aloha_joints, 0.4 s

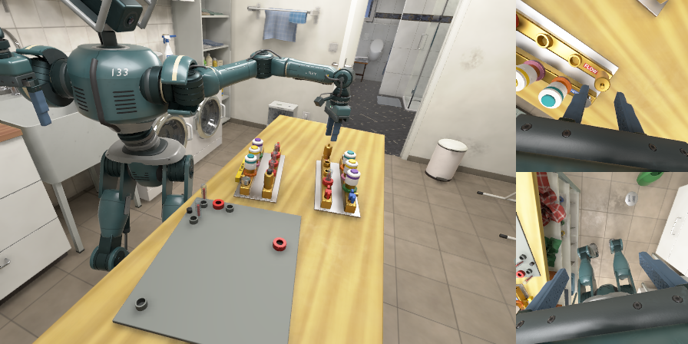R joints 122 28 -88 107 -58 97 -97, 347 -63 1152, 0 0 -100, 0 -100 0, 110. L joints 79 140 -86 75 -81 89 -143, -60 724 996, 0 0 -100, -98 -20 0, 41. Torso joints 387. Base. Camera 870 473 1383, -85 -1 -52, -5 100 6
[1.378, 2.439, -1.505, 1.303, -1.412, 1.557, -2.501, 0.37, 2.125, 0.480, -1.532, 1.875, -1.011, 1.694, -1.701, 1.00, 0.387, 0.000, 0.000, 0.000]

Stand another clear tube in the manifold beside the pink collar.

[1.367, 2.439, -1.491, 1.299, -1.405, 1.568, -2.503, 0.37, 2.125, 0.481, -1.532, 1.875, -1.011, 1.694, -1.701, 1.00, 0.387, 0.000, 0.000, 0.000]
